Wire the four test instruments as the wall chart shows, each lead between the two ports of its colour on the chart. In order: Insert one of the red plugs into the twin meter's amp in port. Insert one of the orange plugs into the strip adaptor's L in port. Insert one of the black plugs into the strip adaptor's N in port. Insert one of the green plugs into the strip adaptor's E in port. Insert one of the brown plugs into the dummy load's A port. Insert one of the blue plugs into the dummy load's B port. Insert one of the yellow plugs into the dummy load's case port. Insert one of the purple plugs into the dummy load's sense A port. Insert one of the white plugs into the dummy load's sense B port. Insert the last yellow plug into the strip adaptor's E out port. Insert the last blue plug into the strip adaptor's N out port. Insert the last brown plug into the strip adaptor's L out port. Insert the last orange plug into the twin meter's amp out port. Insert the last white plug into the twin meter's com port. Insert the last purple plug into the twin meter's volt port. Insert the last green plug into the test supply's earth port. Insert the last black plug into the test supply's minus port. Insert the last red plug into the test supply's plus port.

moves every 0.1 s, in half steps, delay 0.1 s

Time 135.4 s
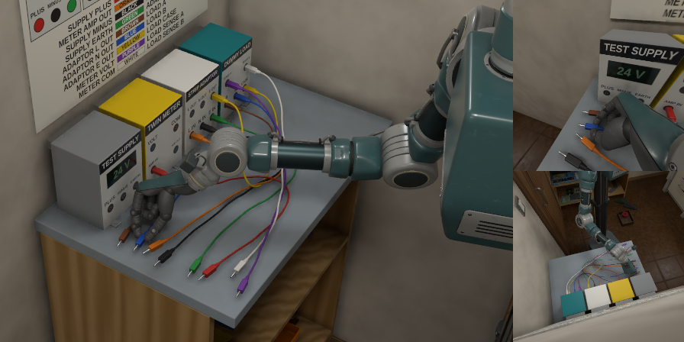C540 R467773533475583451413503550000t515536624i517557625m506544567r490540559l479540554e583728543

R520428500497510493500m500500497l500501498e512496512
R539404499489524485500m500501498r499501499e519500507
R558396502483538477500
R570400509477548473500
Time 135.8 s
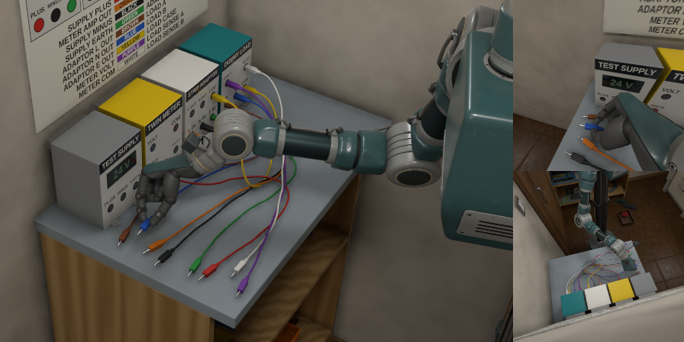C540 R472758533474583450420511559000t515536624i517557625m506545563r490542557l478541551e587728543

R576412522475550474500m500500499r500502499
R578434541475552479500
R581454557476554480500
R583470570478556486500
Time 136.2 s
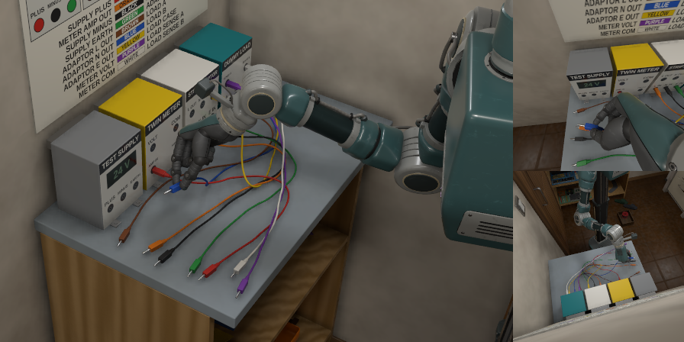C540 R487741540468578446450534580000t515536624i517557625m506545563r490543556l478541551e592729541

R583482576485558491500
R581492580493562494500
R577498581499562498500
R572502586508562498500t503515495
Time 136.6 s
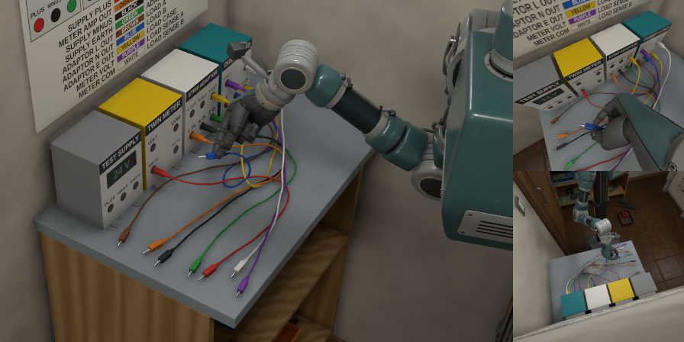C540 R503737557451576457488544589000t515536624i517557625m506545562r490543556l478541551e602731537

R567508588516560497500e535502484
R555514591523558494500e521500493
R541524594526556490500e501500497
R509540595529554487500e466502502
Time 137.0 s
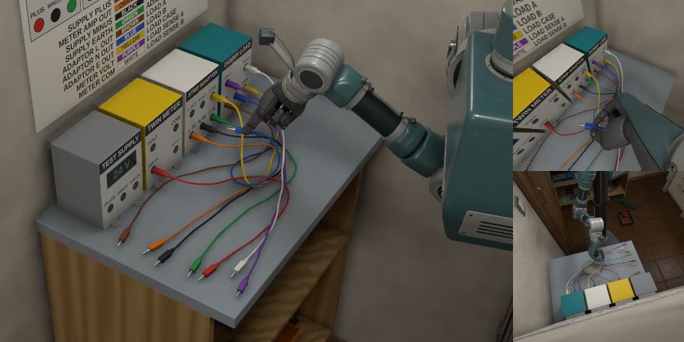C540 R514739574441579485523534591000t516536624i517557625m506545562r490543556l478541551e606731534

R476552592528550485500e433502509
R448548579523540487500e413498516
R437536564516526491500
R439518545508514494500
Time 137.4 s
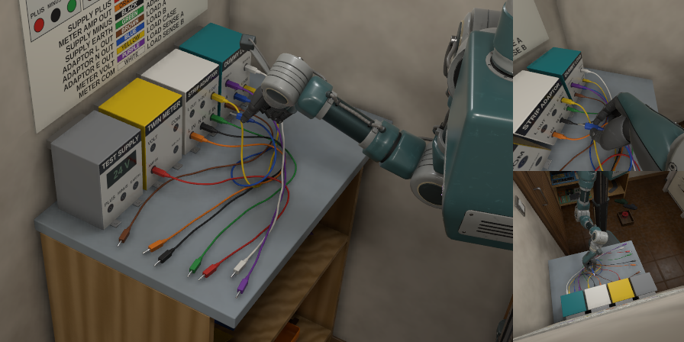C540 R509749596450584521557513581000t516536624i517557625m506545562r490543556l478541551e591731537

R452506531
R472500515
R487500506
hold
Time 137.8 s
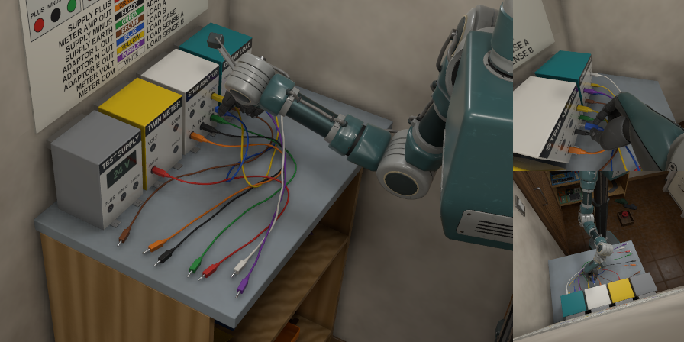C540 R501750603453585525560510579000t516536624i517557625m506545562r490543556l478541551e582729539

R499498498
hold
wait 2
R497498499502498499500t503515495
R494498501502494499500
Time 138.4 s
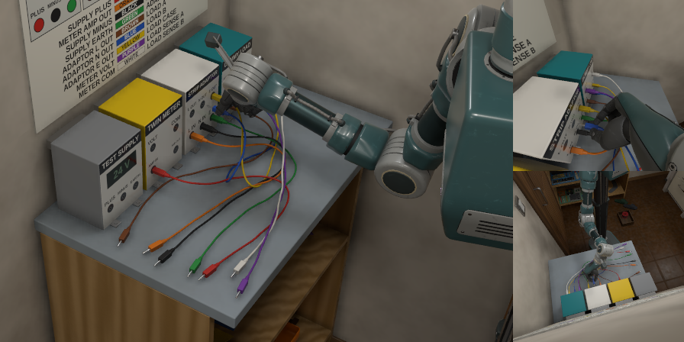C540 R500750603453585525560510579000t516536624i517557625m506545562r490543556l478541551e582729539

R493498503
R493498503
R491498504
R491498504
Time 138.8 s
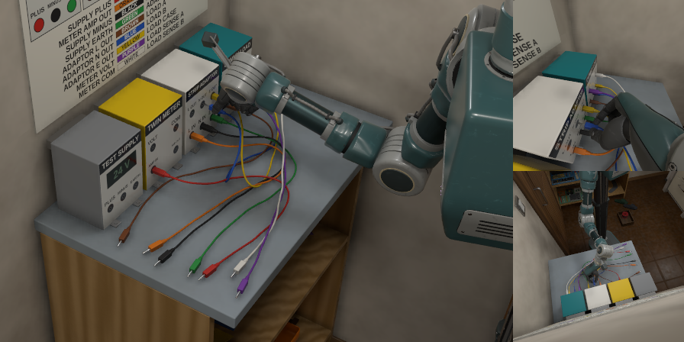C540 R498750604452585524558510581000t517536624i517557625m506545562r490543556l478541551e581728540

R493498503
R493498503
R489498505
hold
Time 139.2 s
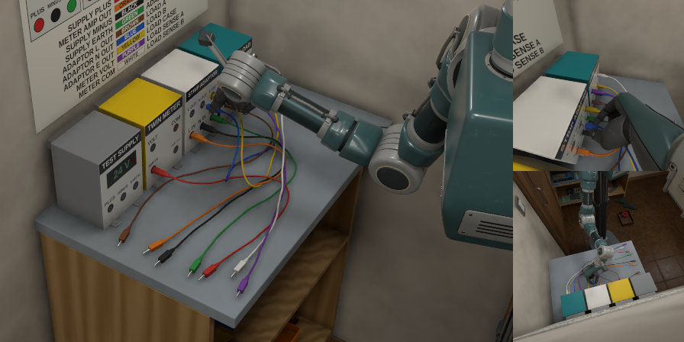C540 R497750605453585524558510581000t516536624i517557625m506545562r490543556l478541551e579728541

hold
hold
hold
R497498499t504518493i502482492
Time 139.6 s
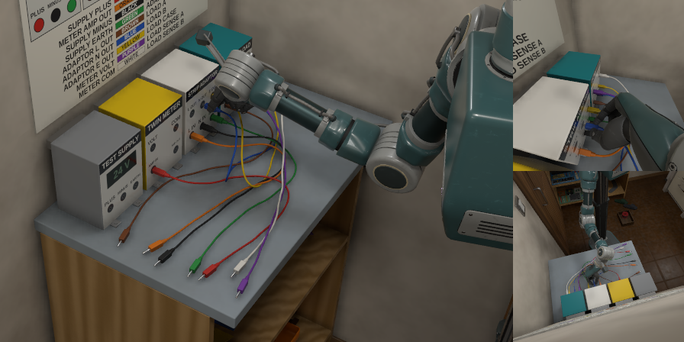C540 R496750605453585524558509581000t516536624i517557625m506545562r490543556l478541551e578727541

R494498501t505528488i504473487m500500501
R490498502t506530486i506471485
R486498504i506471485
R482498504
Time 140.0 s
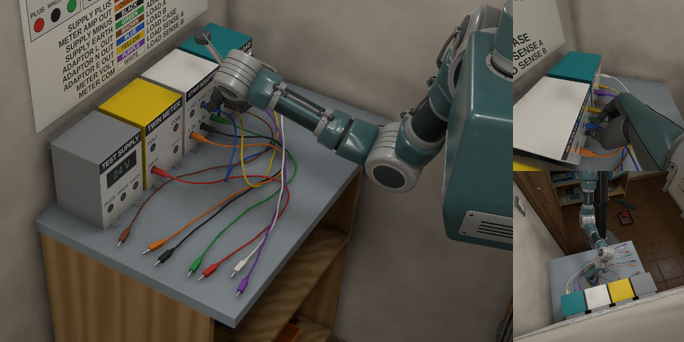C540 R495750606453585524558509581000t515537624i516557625m507545563r490543556l478541551e577727541

R478498506m500500499
R474498505
R472500506
R474500501t505528487i506469484e486494509
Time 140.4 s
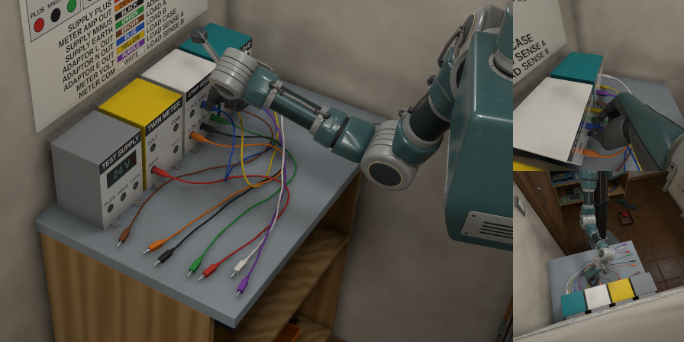C540 R494750607453585524559509580000t513538623i516557625m507545562r490543556l478541551e575726541

R477498497
hold
hold
hold
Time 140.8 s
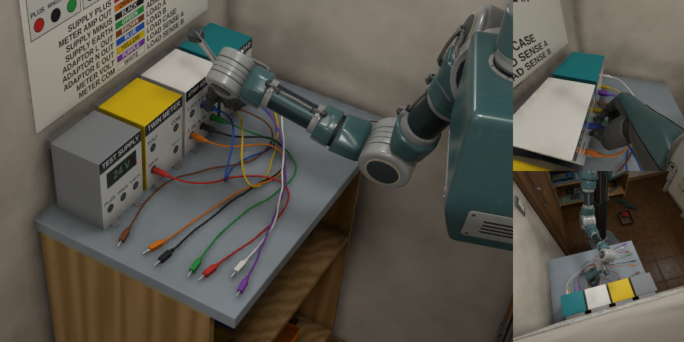C540 R493750607454585525559509580000t509540622i516559626m507545562r490543556l478541551e574726542

R493500494
R503500492t507520492i505474489
R507500492t502507498i501491497
R507494490t499500500i500501500
R510468484500494500500t499499500i500501500
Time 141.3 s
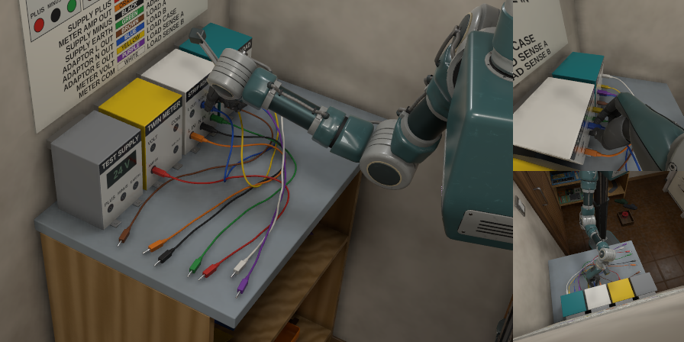C540 R493750606453585525558509581000t510540623i515560626m507545562r490543556l478541551e576727542

R515442471502486499500t499498499i500500499
R511448438504472500500t500497500i500501499m500500501e540506501
R498476409506456499500t502493501i499504500m500500502r500500503l501498503e553510496
R481500396507446497500t504493502m500499507r500498506l500498505e554510493
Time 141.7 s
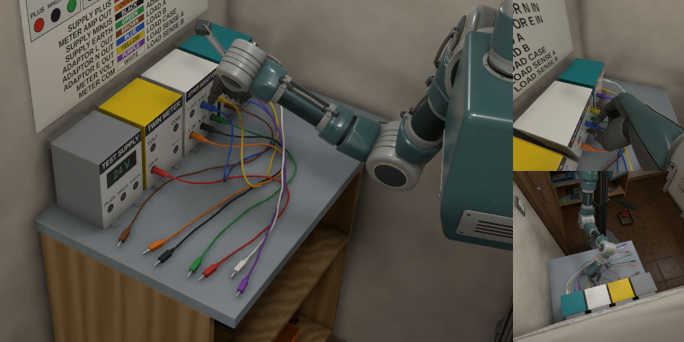C540 R495742600450584521550508586000t510538622i516561626m507545562r490543556l478541551e580727542

R468512402508444498500t504494502m500497506r500497507e543506498
R457516412506442499500m500499507r500499504
R454514420507442501500i500499499m500500505r500500502l501500502
R452512423507442501500t501499500r500500502
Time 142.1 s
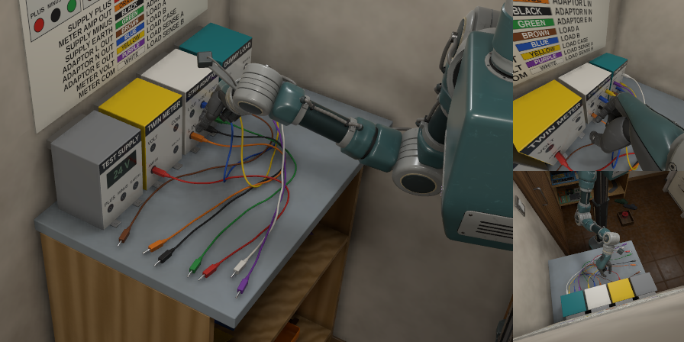C540 R489744579447585504513503599008t514531624i515565626m507542570r490541563l478539556e590729541

R448512425507442501500r500500502l501500502
R445512428506440504500m499501502l500500502e502484534
R443512429506440504500r500499501e496480539
R442514427507442506500r500499501l500500501e484480538
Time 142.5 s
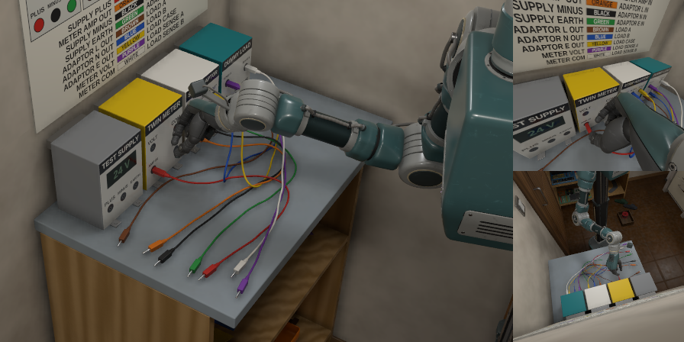C540 R478747563448584486471498596009t515530624i515564625m506543573r490541565l479539558e591727545

R440518426505442506500
R438528423504442505500
R441538424504444505500
R453554436503452505500
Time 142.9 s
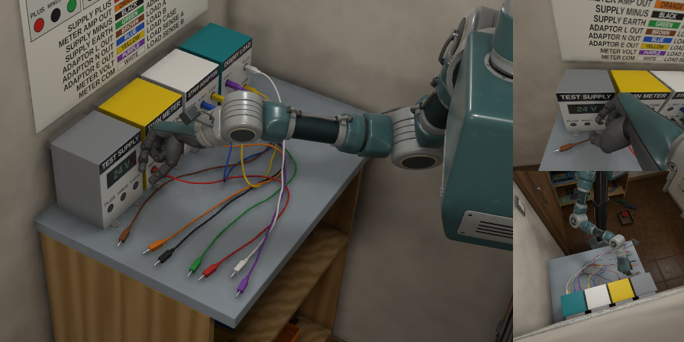C540 R465752545457584467431493572009t515530624i515564625m506544574r490540566l479539559e584723553

R468564453503462505500
R482562471502478504500
R492550484
R498530490499498503500
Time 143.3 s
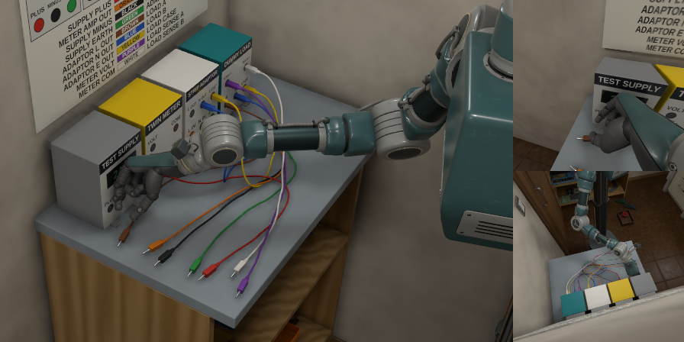C540 R459764536463583460417490555009t515530624i515564625m506544574r490540566l479539559e580721553

R498514496
R499504498500500500500
hold
R501498497
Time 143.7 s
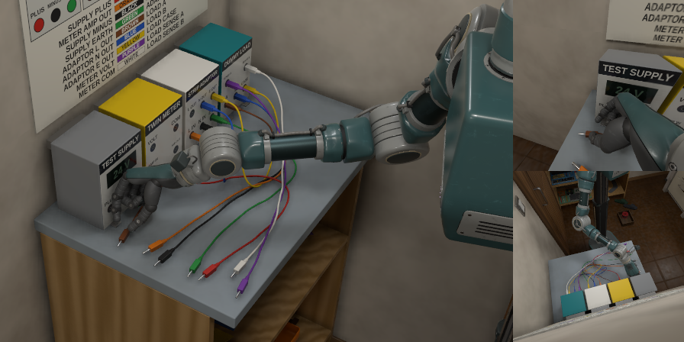C540 R458768536462583459417489554009t515530624i515564625m506544574r490540566l479539559e579722552

hold
R501498497500498500500
R503506497500492500500
R503512497500486500500
R504516498
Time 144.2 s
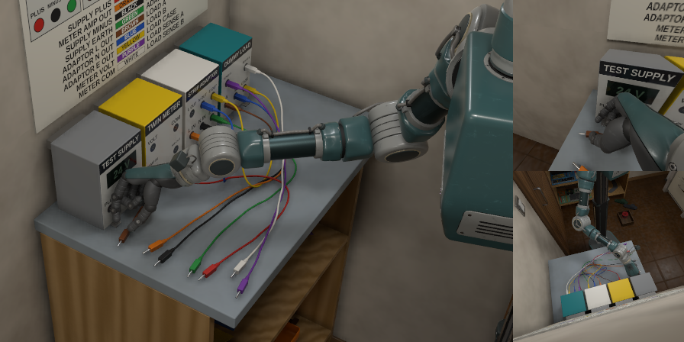C540 R459769535464583457415490551009t515530624i515564625m506544574r490540566l479539559e578720554

R504516498499496498500
R510514493494498487500
R515510493490498478500e482478524
R509504496490500483500e485480520
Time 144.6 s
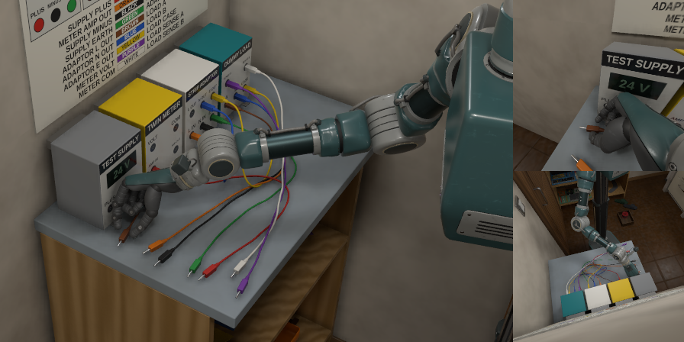C540 R460772535470584454413496548009t515530624i515564625m506544574r490540566l479539559e576718557

R504502498
R501500497
hold
Rt500503500i500498500
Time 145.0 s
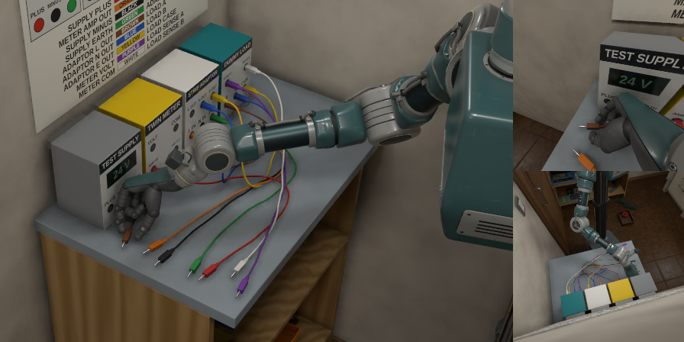C540 R461773535475583451413503549009t515530624i515564625m506544574r490540566l479539559e575717558

Rt500505500i500496500
Rt500505500
Rt500505500i500496500
Rt500505500i500496500
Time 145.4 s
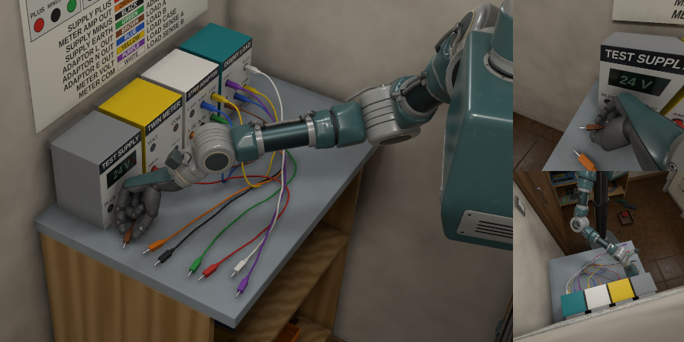C540 R461773535475583451413502549003t515534624i515561625m506544574r490540566l479539559e575717558

Rt500503500i500497500
Rt501505498i501494498m500500499
Rt501511496i502489496m500500497r500500497l500500498
Rt502515494i503485494l501500497
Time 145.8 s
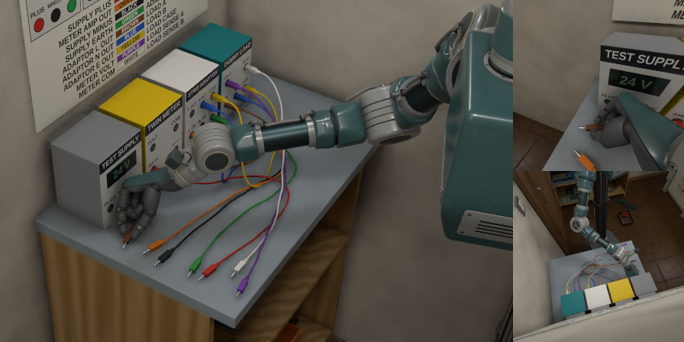C540 R461773535475583451413502549000t515536625i516559625m506544574r490540566l479539559e575717558

Ri502487495m500500497r500500497
Rt501516494i502486495m500500497r500500497l501501497
Rt501511497i501491497m500500497r500500497
Rt500506498i501495498m500500497r500500497l500500498
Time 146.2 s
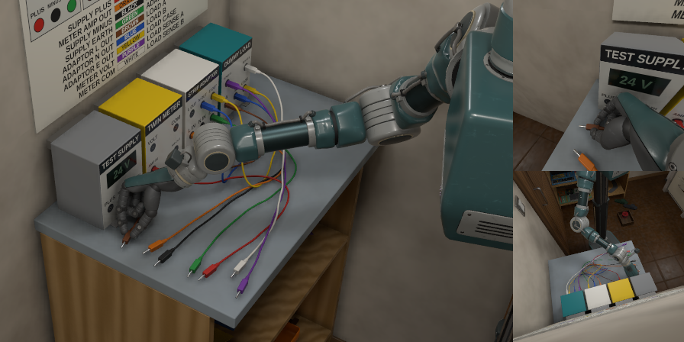C540 R461773535475583451413502549000t515537624i516558625m506544571r490540562l479539556e575717558

R504494498m500500497r500500497l500500498
R508466498502502499500m500500497r500501498
R517432499502508499500t501507498m500500497l500501499
R538408496500524500500
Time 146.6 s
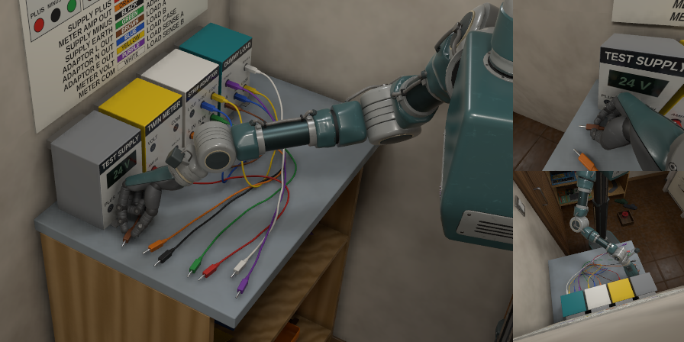C540 R461768535475584452413502550000t515536624i516558625m506545566r490541558l479540553e577716559

R560400497499542498500t501508498i501494499r499501499l500501499
R573404506499554498500t501510497i501492498m500500498l500501499
R579416519499558498500t501511497i501490497r500501499
R581438533497560497500t500508497i501492497r500501499l500501499e551516481
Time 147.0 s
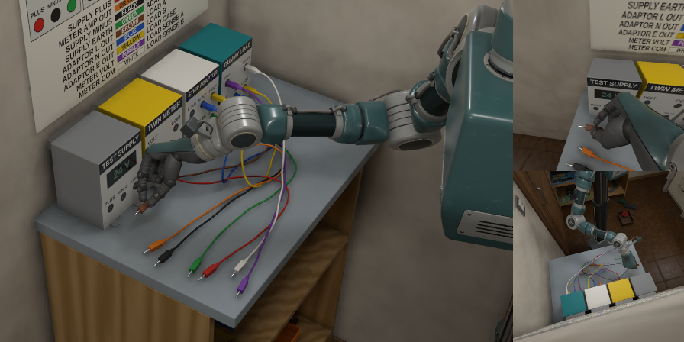C540 R471751535464584459428503570000t516541623i517554624m506544564r490541558l478541552e587720557

R581458546497560497500t501509497i502491497r500501499
R564478543499548498500t500499502i500500502m500499511r500498509l501497508
R534492522499526498500
R509500505t500501501i500497500
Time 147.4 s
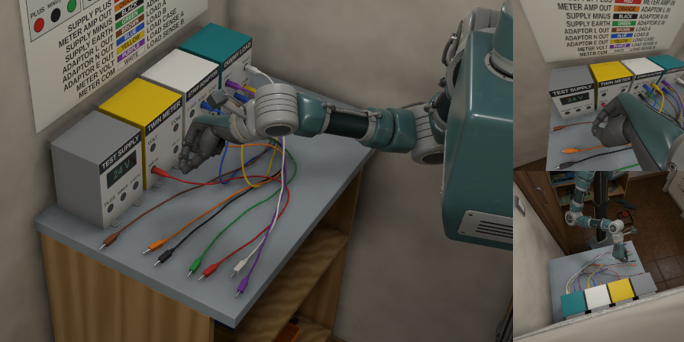C540 R486741544451584475461505592000t516542623i517554625m506544566r490541559l478541553e597723553

Rt500505498i500494498
R494500492500502500500t500506498i501493498m500500499r500501500l500501500
R469500477500506500500t500501499i500499499m500500499
R442506461497514499500t500493500i499506500m500500501
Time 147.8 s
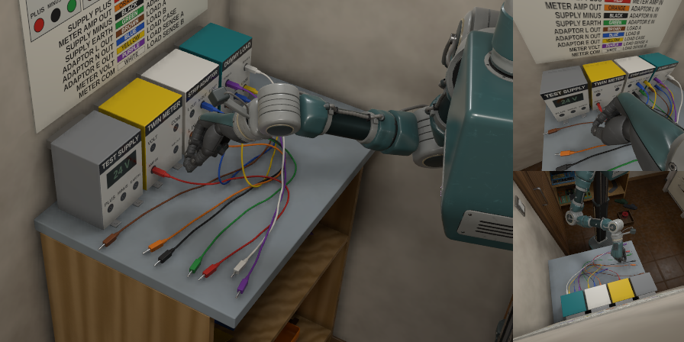C540 R486741545451584477465506594000t515542624i516553626m506543574r490541566l479539559e594725550

R419516449497530497500t500489500i499510500m500500501r500499500
R414526443495546498500i499509500
R416532442495554498500e382506402
R424538445495556498500e385486423
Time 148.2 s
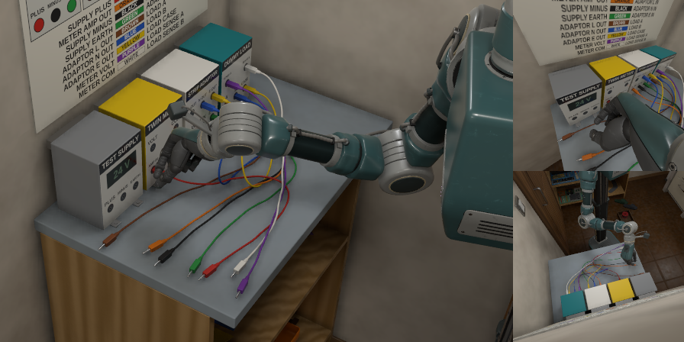C540 R469745535447584486489509599006t515532624i516562625m506544574r490540566l479540559e571729531

R433550449495556498500e395476425
R441564459495550498500
R452570478496532500500
R462566500498516501500
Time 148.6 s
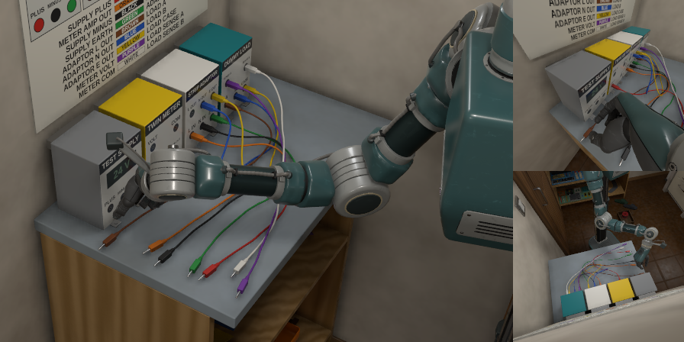C540 R456755527447585502523512597007t515531624i515563625m506544574r490540566l479540559e556725520

R474554514
R480540514
R490522507
R498508501
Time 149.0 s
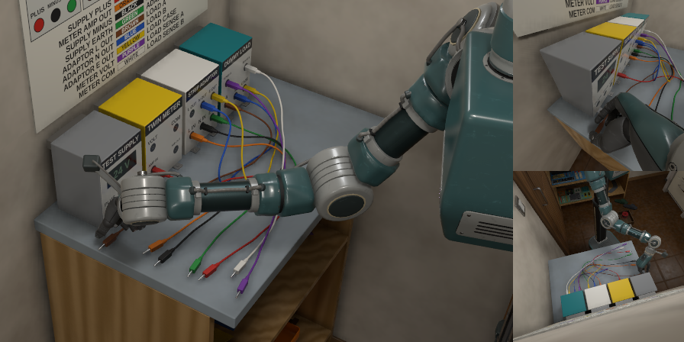C540 R449767529447585505530513595007t515531624i515563625m506544574r490540566l479540559e549722515

hold
R502500499
hold
hold
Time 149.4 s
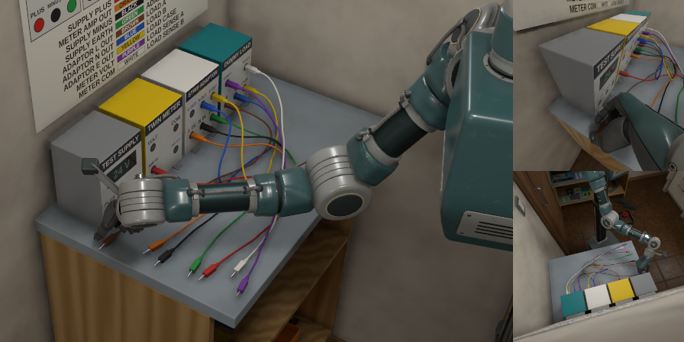C540 R449768529447584505529513595007t515531624i515563625m506544574r490540566l479540559e549722515

R502508499
R500518500
R500518500
R501512497
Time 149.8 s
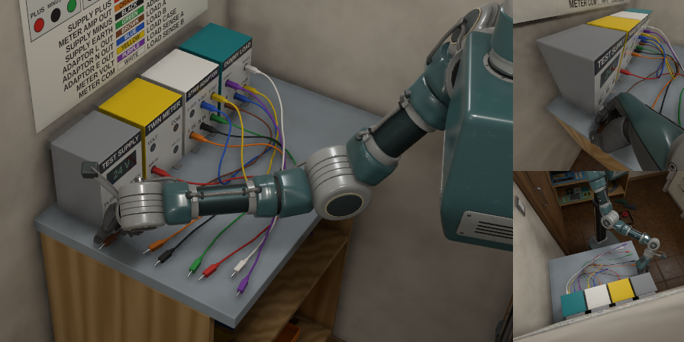C540 R448771529447585505529513595007t515531624i515563625m506544574r490540566l479540559e548721515

R505506496
R508502494
R512498492
R516498491
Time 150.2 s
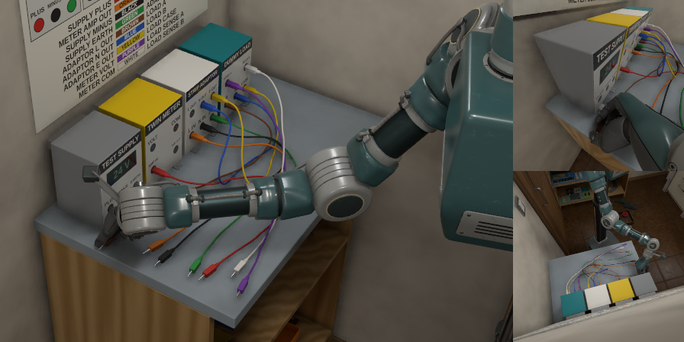C540 R449772529447584505529513595007t515531624i515563625m506544574r490540566l479540559e549722515

R521498488
R525498486
R525498486
R518500487
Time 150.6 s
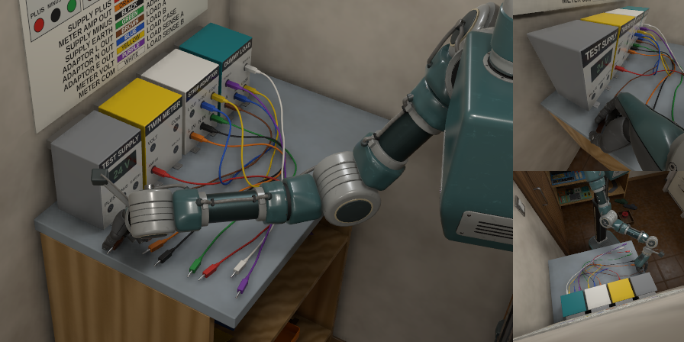C540 R453772527447585505529513595007t515531624i515563625m506544574r490540566l479540559e552724515

R509500491
hold
hold
hold
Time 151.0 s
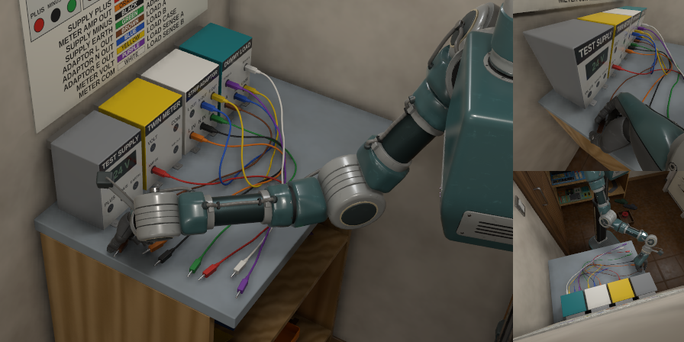C540 R455772525447585505529513595007t515531624i515563625m506544574r490540566l479540559e554725514

hold
R504486498500490496500e501500517
R503476501499478489500
R502476504499464483500
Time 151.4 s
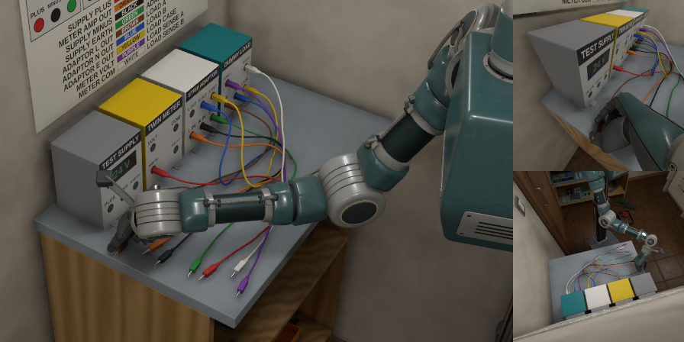C540 R455769525450586501523512597007t515531624i515563625m506544574r490540566l479540559e555725517

R499486503500454480500
R498492501503446479500
R498492501504444480500
R497492499507442486500e504486562
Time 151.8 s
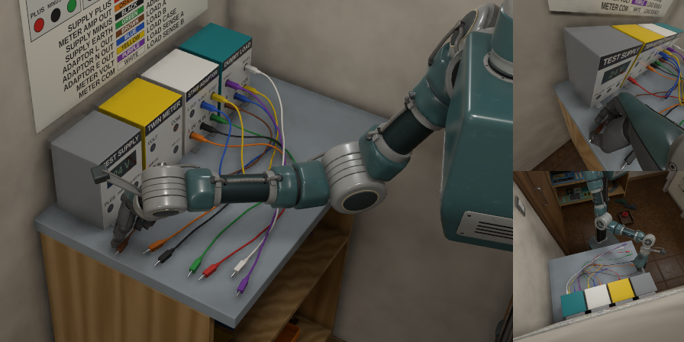C540 R455768526465593487489510599007t515531624i515563625m506544574r490540566l479540559e556725525

R498494501507442490500e509484568
R502494504505442497500
R503496503502442504500
R505498502498442510500
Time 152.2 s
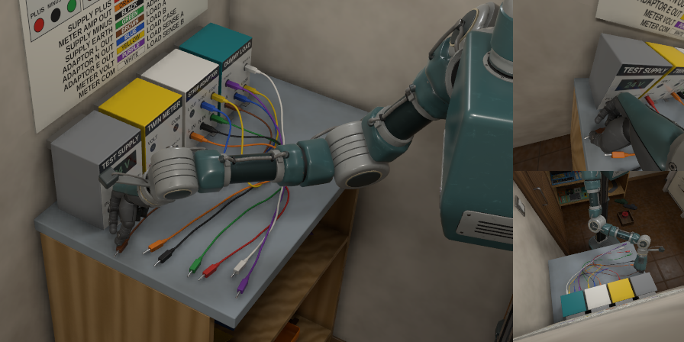C540 R456767526476594478450507586007t515531624i515563625m506544574r490540566l479540559e561722538

R503498503496442515500e538484568
R504500505490444518500
R504500505484446518500
R503502503482452517500
